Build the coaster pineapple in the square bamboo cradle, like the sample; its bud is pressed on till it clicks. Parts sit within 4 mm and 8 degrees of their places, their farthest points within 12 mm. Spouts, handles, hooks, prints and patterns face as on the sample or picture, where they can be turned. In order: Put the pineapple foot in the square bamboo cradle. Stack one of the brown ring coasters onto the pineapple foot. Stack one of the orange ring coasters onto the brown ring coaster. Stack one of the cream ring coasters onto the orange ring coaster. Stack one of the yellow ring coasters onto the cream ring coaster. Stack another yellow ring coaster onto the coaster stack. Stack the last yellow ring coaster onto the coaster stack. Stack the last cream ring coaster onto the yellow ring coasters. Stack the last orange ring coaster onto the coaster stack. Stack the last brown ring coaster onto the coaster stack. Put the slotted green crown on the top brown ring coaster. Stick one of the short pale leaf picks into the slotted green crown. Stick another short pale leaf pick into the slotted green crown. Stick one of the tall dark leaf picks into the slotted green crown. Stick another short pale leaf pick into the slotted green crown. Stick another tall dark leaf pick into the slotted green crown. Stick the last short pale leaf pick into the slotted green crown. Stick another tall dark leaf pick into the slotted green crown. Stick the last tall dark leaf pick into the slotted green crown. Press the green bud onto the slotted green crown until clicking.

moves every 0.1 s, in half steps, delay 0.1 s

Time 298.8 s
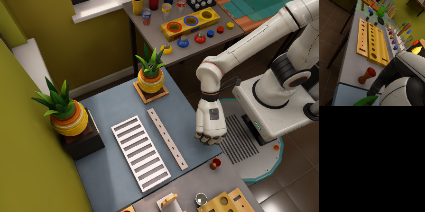C561 R559725338497600494514495401005t521547676i522585678m509562596r486558585l470558577e628597391

R478428576502510498500m500500496r500501496l500501497
R478424580502510498500m500500496l500501497
R478426580502510498500m500501497r499502498
R478426580502510498500
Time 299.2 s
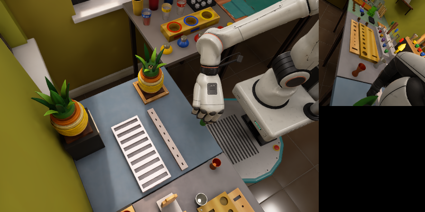C561 R555709354496600493506494400005t521547676i522584678m510563591r486559581l469559573e639597393

R475424582502510498500
R473426581504510499500m500501499r500502499
R468426579504512497500
R462428576502512496500
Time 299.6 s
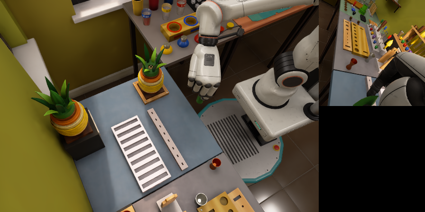C561 R550693372496600494498494400006t521547676i522584678m510564589r486561580l469559572e644597392

R454428577502512498500
R444432572502512498500
R437436567502512498500
R428442559502512498500
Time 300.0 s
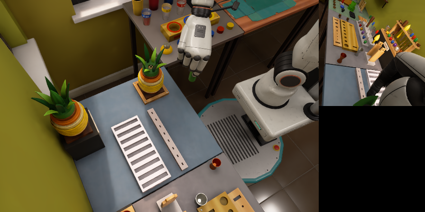C561 R539677387496600494489494401006t521547676i522584678m510565589r486561580l469559572e638597393

R418446554502512500500
R409454547502510500500
R402460540502512500500
R397476535502514502500
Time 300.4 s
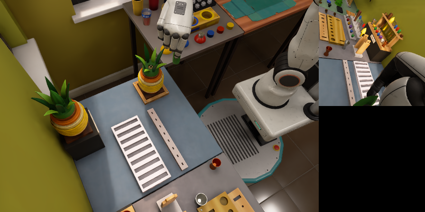C561 R518665400497600495479495402006t521547676i522584678m510565589r486561580l469559572e619599400

R399496533502514502500
R418528528502514502500
R441554521501514504500
R468554510501510504500
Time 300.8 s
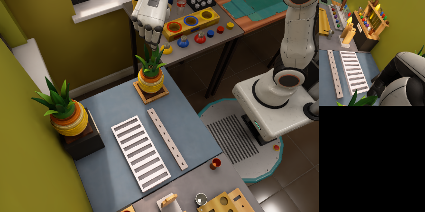C561 R502668406497600496470496405006t521547676i522584678m510565589r486561580l469559572e606603405

R490538503499506504500
R500518498
hold
hold
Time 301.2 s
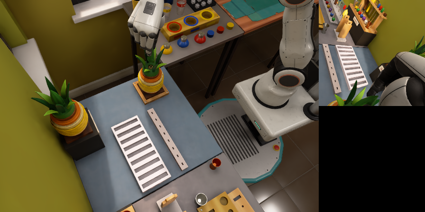C561 R499676406496600496466495406006t521547676i522584678m510565589r486561580l469559572e604604406

R502498500502500502500
hold
hold
hold
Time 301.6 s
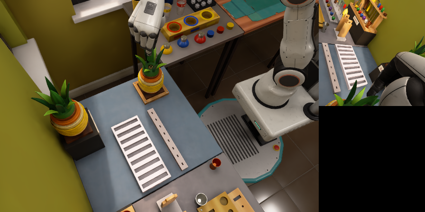C561 R499675406495600497467495406006t521547676i522584678m510565589r486561580l469559572e605604406

hold
R502498498
R504498499t502514496i502486495
R504498499
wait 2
R502508498
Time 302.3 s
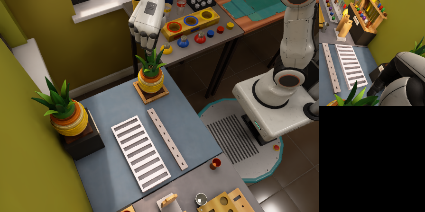C561 R499675406495600497467495406006t522547676i522584678m510565589r486561580l469559572e605604405

R502518498500500498500
R502526500
R500530500
R502526500
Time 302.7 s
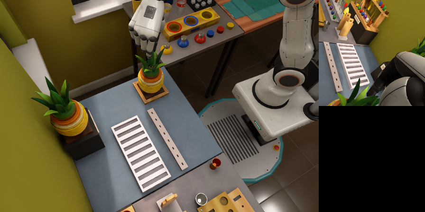C561 R499680406496600497467496406006t522547676i522584678m510565589r486561580l469559572e604604406

R502518498498500500500
R502510498
R502508500
R502508500
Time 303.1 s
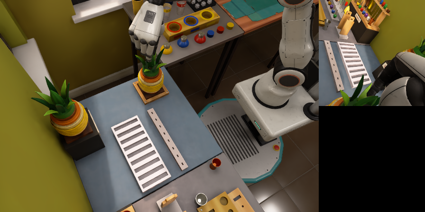C561 R499684406496600496467495406006t522547676i522584678m510565589r486562580l469559572e603605406

R502508500
hold
hold
hold
R502504498t503521493i504479492m499499501
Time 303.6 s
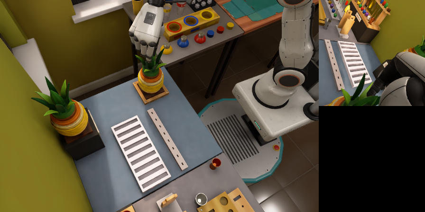C561 R499686406496600496467495406006t522547676i522584678m510565589r486561580l469559572e603605406

R502510498t503525491i504475490
R502514500t503526491i504475490
R502514500t503526491m500500499
R502520500
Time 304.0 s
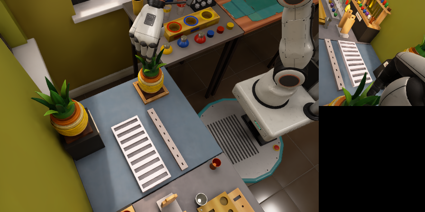C561 R499687406496600496467495406005t522547676i522584678m509564590r486561580l469559572e603605406

R502526500
R502532500
R502538498
R500542498
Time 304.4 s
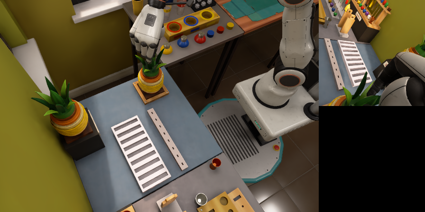C561 R499687406495600496466494406005t522548676i522584677m509564589r486562580l469559572e603605406

R500546500
R502548500
hold
hold
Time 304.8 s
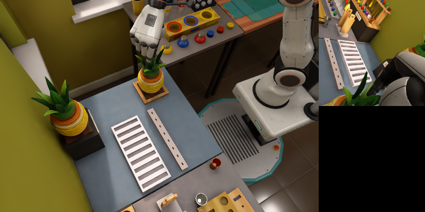C561 R499688406495600496466494406005t521548675i522584677m509564589r486561580l469559572e603605406

R500538498
R500530498
R500520498
R500510500
R502502500500500498500
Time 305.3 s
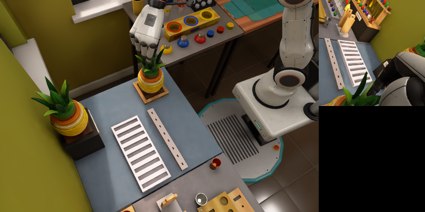C561 R499687406495600496466495406005t522548676i522584677m509564589r486562580l469559572e603605406

R502496498
R502496498
hold
hold
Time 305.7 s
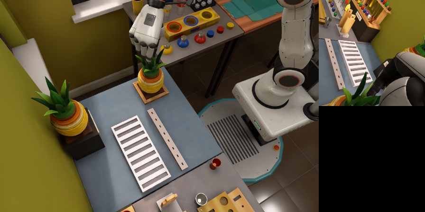C561 R499687406496600496466495406005t522547676i522584677m509564589r486561580l469559572e603605406

Rt501514496i502487496
R502498498t500499500i500499500
Ri500501500
Rt500499500i500501500
R502500500t500499500i500502500
R502498500t500498500i499502500
R502488500t500492500i499509500m500499506r500497504l501498505
R502476500r500498504l500498505
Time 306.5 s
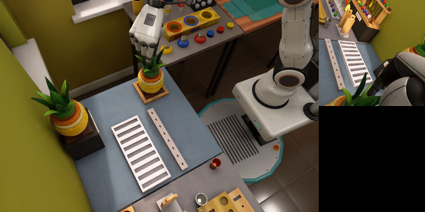C561 R499687406497600496466495406011t521543676i522587678m509564589r486561580l469559572e603605406

R502464500i500506500m500499511r500497509l501498508
R502458500t500499500i500502500
R502452500t500495500i500506500m500501505r500500505l501499506
R502448498t500489500i499511500m500500503r500500503l500500502
